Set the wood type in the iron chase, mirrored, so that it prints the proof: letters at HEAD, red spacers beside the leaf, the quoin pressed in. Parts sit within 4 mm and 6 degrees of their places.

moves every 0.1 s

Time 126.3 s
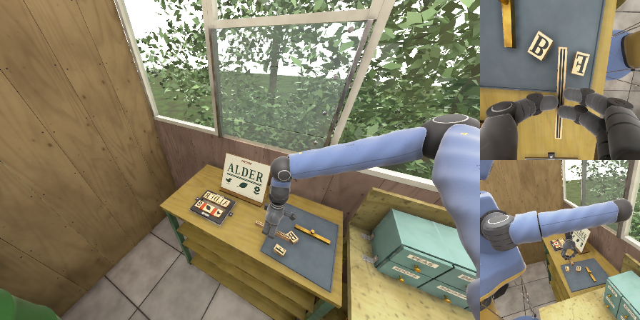C536 R533680358500600500448500415003t500485659i515514661m485507658e630551341

R449499531
R449499531501499500500e453502524
R448498531
R447498531501499500500
R447499531
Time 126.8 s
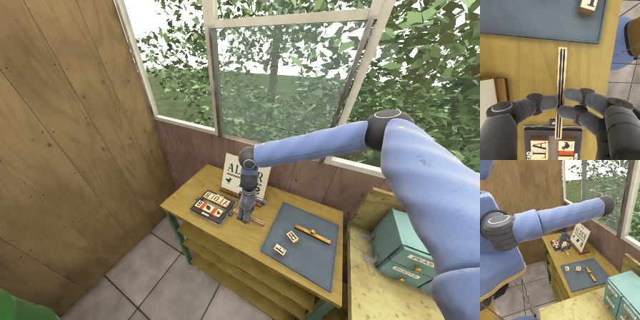C536 R505680376500600499450500414003t500485659i515514661m485507658e602552355

R448499531501499501500e450505515
R448499531e450503512
R448499531e449504511
R448501530501499500500e446507508
R448498532
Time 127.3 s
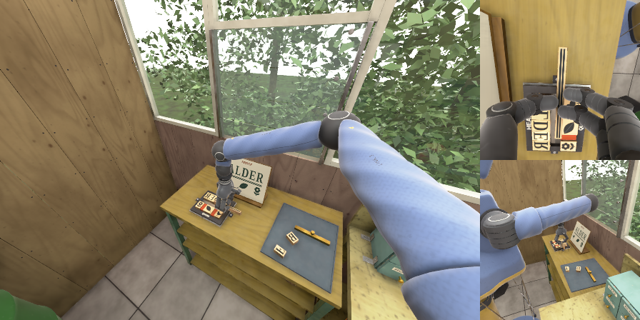C536 R476681394499600499451499413003t500485659i515514661m485507658e572555362

R451505528501499500500
R456505527502499501500
R470512518
R483514510
R494509504
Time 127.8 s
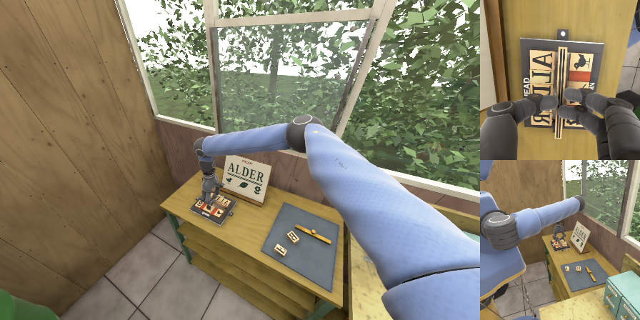C536 R457685406499600499452499412003t500485659i515514661m485507658e550560362

R499502500
hold
hold
hold
hold
